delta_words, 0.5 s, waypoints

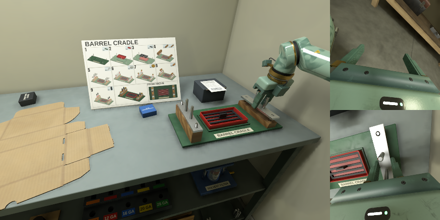R 376 318 504, -5 98 19, 97 0 25, 31. L -284 850 -420, 29 51 -81, -82 -31 -48, 110. Base. Head -14 34. Camera 1233, 0 56 83, 100 0 0

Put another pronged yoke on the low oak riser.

R down 13 close 31 L right 0 B500500500
